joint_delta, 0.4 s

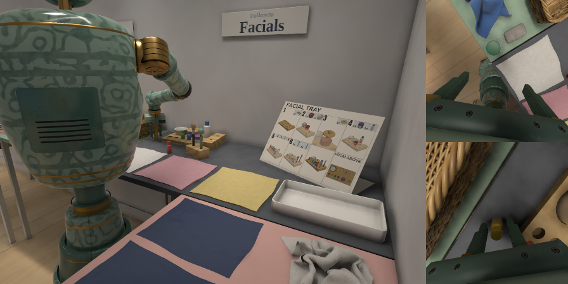R joints 66 30 -76 60 89 -83 52, 583 -259 34, 12 0 -99, 5 -100 0, 39. L joints 96 25 -94 122 121 -104 130, 344 59 227, 0 0 -100, 0 -100 0, 110. Torso joints 375. Base. Camera -855 -193 448, 91 -26 -31, -27 -96 1

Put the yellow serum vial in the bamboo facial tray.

R498496500492496506493500 B500500500
